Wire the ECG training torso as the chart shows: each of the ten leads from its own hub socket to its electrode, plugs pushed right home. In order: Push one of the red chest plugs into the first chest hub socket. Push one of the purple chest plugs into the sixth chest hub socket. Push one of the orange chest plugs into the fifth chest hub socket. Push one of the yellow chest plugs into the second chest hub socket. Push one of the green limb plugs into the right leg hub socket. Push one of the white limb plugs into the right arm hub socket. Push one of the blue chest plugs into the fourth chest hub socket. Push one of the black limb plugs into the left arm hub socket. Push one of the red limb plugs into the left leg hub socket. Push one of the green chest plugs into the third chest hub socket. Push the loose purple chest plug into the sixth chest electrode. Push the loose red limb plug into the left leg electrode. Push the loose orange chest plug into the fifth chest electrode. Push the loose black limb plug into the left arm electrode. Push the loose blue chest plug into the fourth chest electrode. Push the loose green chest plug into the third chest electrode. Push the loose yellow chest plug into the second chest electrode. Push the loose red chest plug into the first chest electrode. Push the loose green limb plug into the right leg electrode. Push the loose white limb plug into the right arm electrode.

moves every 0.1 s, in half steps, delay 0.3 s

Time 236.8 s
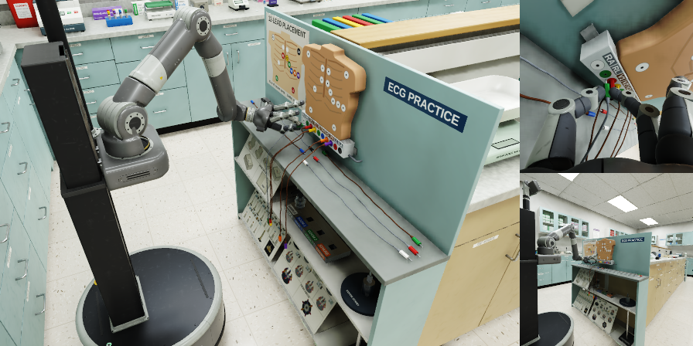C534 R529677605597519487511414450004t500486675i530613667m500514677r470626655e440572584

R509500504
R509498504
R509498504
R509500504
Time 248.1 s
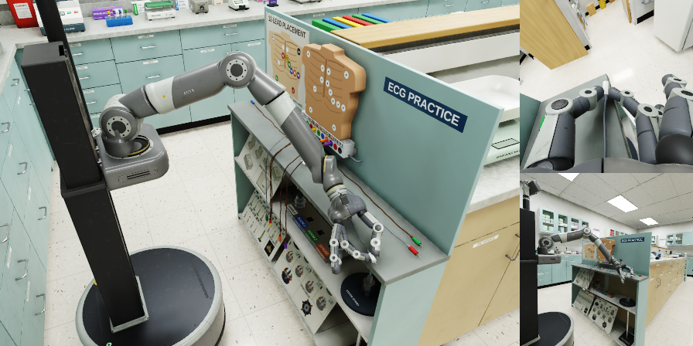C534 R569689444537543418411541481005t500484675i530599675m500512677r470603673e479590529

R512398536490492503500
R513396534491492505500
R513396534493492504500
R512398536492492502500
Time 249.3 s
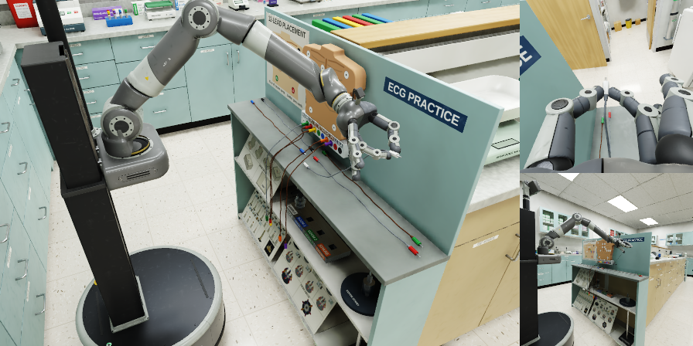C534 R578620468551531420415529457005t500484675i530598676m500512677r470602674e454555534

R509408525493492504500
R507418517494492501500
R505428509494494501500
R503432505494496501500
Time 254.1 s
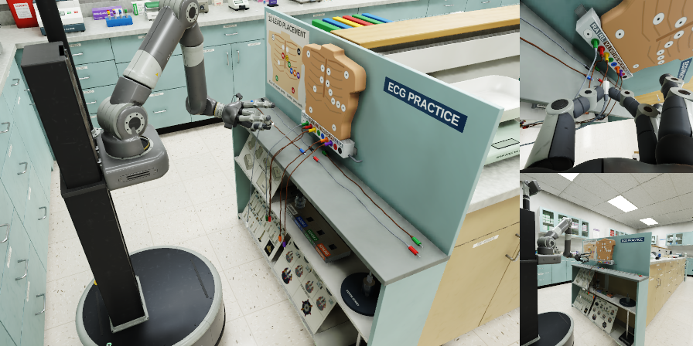C534 R501673598596525486514416447005t500484675i530598676m500512677r470602674e435561577

R570506535
R565504529500496500500
R558500524
R545498517e521510489
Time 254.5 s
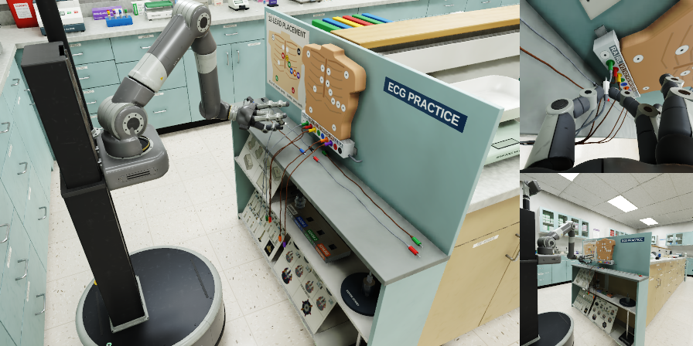C534 R516677607597524493518414453005t500484675i530598676m500512677r470602674e442568578

R526496507
hold
hold
hold
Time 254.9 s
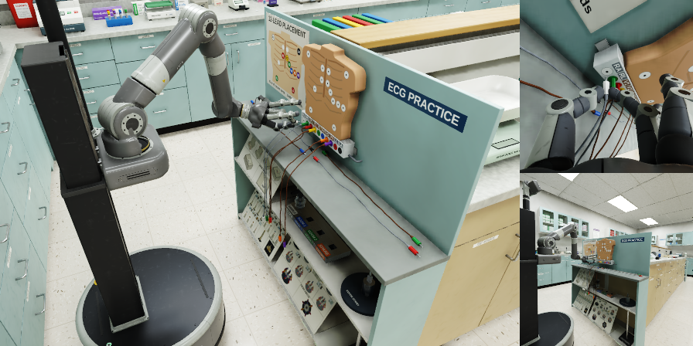C534 R525677611597524493518413453005t500484675i530598676m500512677r470602674e446571577

hold
hold
hold
hold
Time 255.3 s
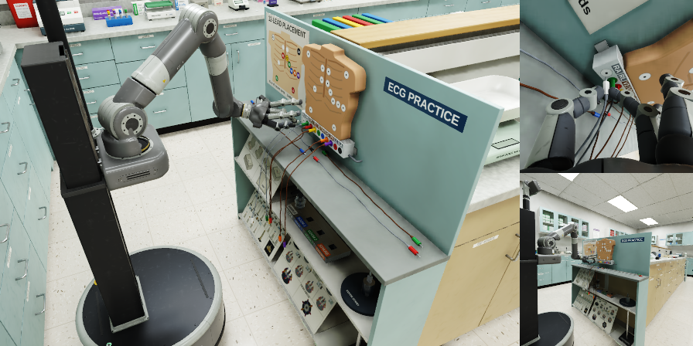C534 R525677611597524494518414453005t500484675i530598676m500512677r470602674e446570576

Rt500527487i500513492r500507496
Ri500516490
Ri500516490r500507496
Ri500515489r500506496
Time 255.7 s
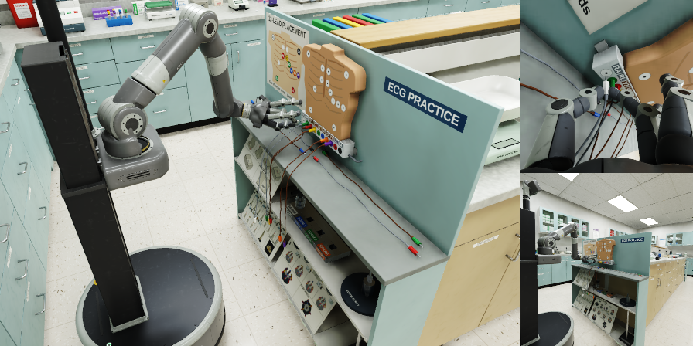C534 R525677611597524494518414453005t500484675i530600674m500512677r470603673e446570576

Ri500513489r500506495
Ri500510492r500508494
Rr500510492
Rr500512490
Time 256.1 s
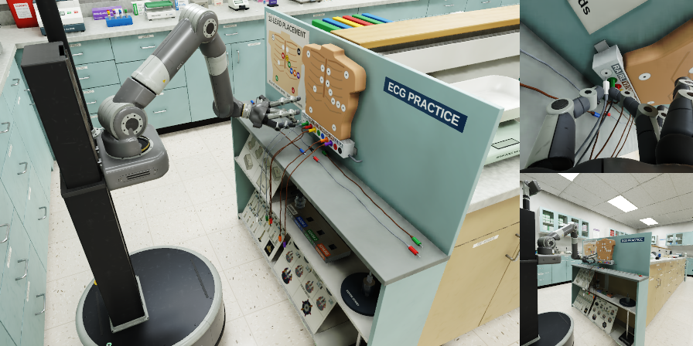C534 R525677611597524494518414453005t500484675i530621660m500512677r470610669e446570576

hold
hold
hold
hold
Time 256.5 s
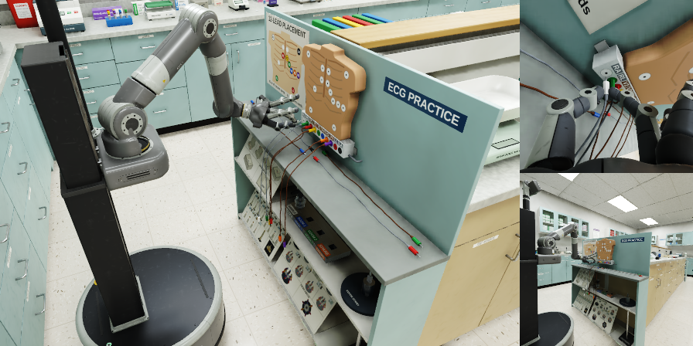C534 R525677611597524494518414453005t500484675i530625656m500512677r470623658e446570576

hold
hold
hold
hold
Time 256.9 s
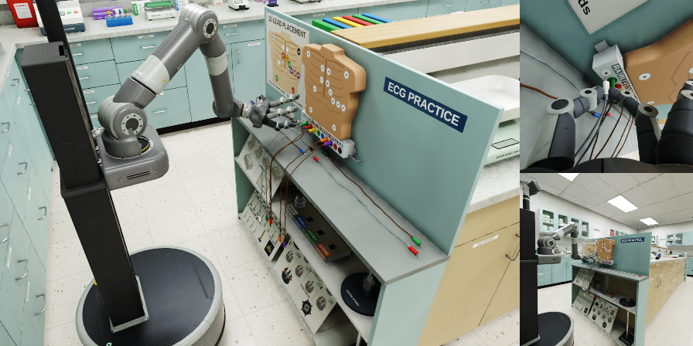C534 R525677611597524494518414453005t500484675i530625656m500512677r470624657e446570576

hold
hold
hold
hold
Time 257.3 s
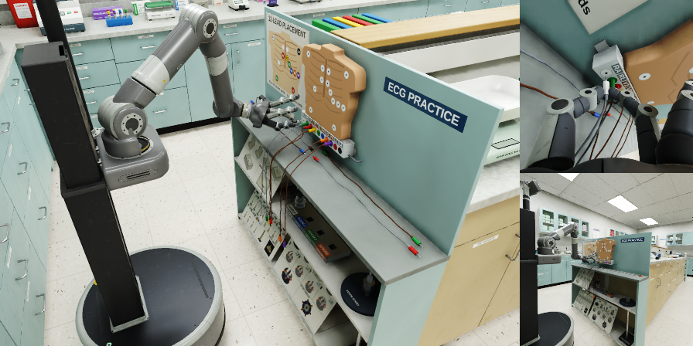C534 R525677611597524494518414453005t500484675i530625656m500512677r470624657e446570576

hold
R503500501
R506500503499502498500
R507500505500502496500
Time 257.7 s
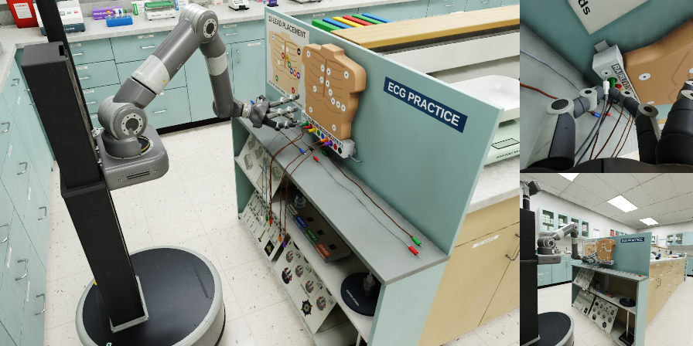C534 R525677611597524494518414453005t500484675i530625656m500512677r470624657e446570576

R508502507
R510502506
R511500503
R511498503
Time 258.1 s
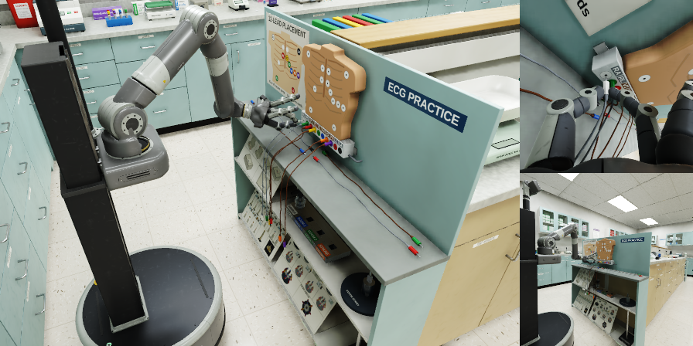C534 R527677612597522493516413453005t500484675i530625656m500512677r470624657e447572578

R508498503
hold
hold
R504500503
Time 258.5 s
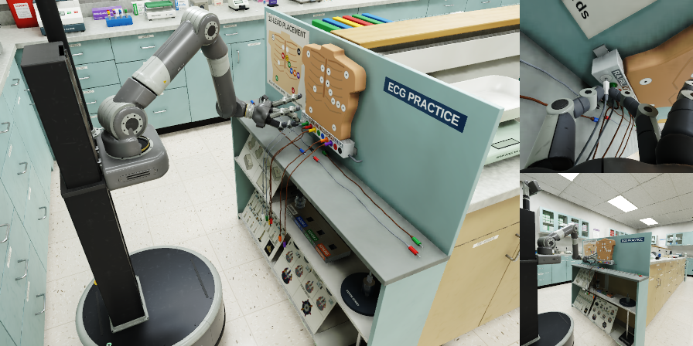C534 R528677613597522493516413453005t500484675i530625656m500512677r470624657e447573578

R507500505
R512500505
R514500506
R513498507
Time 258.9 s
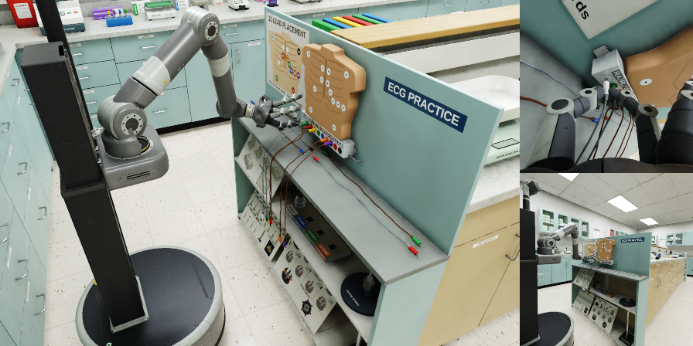C534 R529677613597522493516413453005t500484675i530625656m500512677r470624657e447573578

R515498508
R518500509
hold
hold
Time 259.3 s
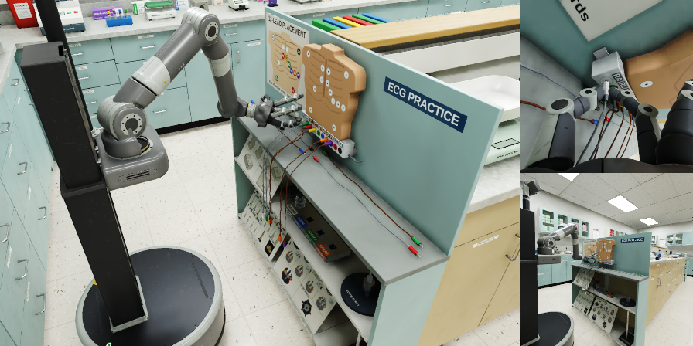C534 R530677614597522492516413453005t500485675i530625656m500513677r470624657e448573578

hold
hold
hold
Rt500518492m500472485r500501499
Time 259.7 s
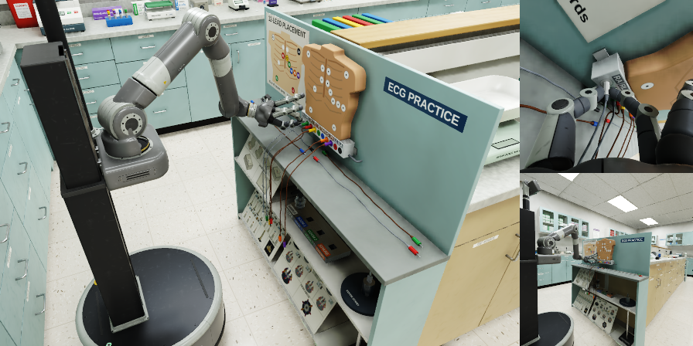C534 R531677614597522492516413453005t500485675i530625656m500513677r470624657e448574578

R506500503t500504498i500501500m500493497r500501500
R504498503t500499500m500501500
R498498501t500497500m500501500r500499501
R481496499t500497500m500502500
R460490496503500501500t500495500m500504500
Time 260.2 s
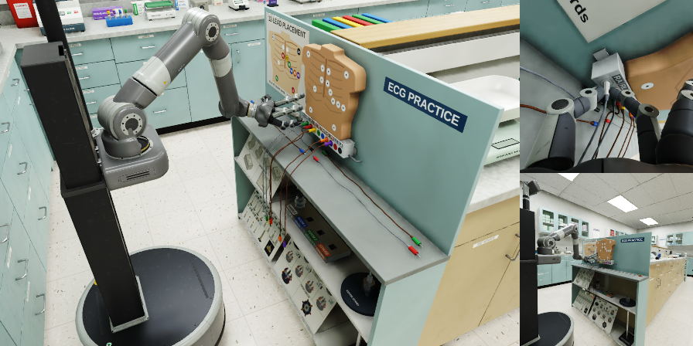C534 R531677614597522493516413453007t500484675i530625656m500514678r470625656e448573578

R441468490507500501500i500499501m500505500e473458487
R429448485513498502500t500496500
R423440495520498508500
R421442517522498511500r500501500
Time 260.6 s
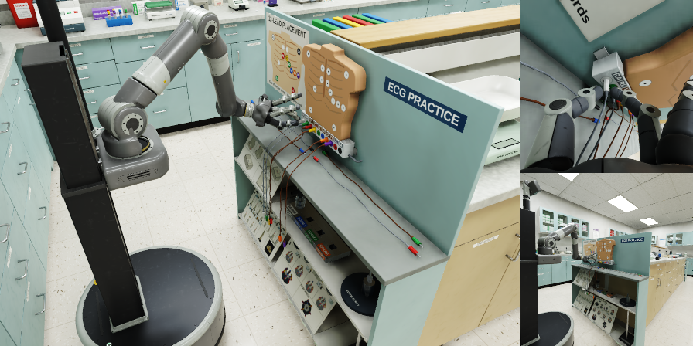C534 R525675614597523494517414452014t500480675i530626656m500518678r470624657e444568577

R423458547521498514500
R429476571520498517500
R433488583517498516500e476488501
R436490585517498516500e483494507
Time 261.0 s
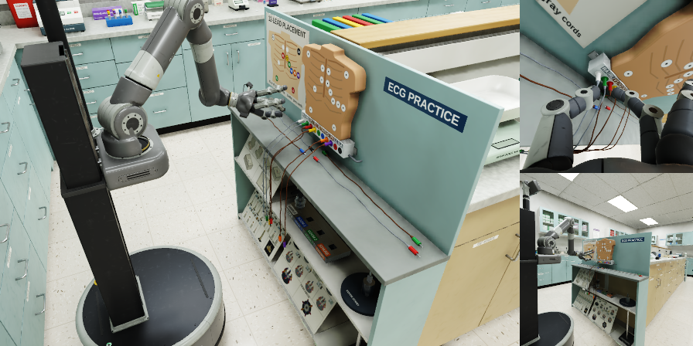C534 R508663615596529500523423440020t500477675i530625657m500521678r470625656e433554570

R438494584518498518500e485498510
R437496587516498518500e487502514
R443504589516498518500e492512520
R448514591518500518500e499520528
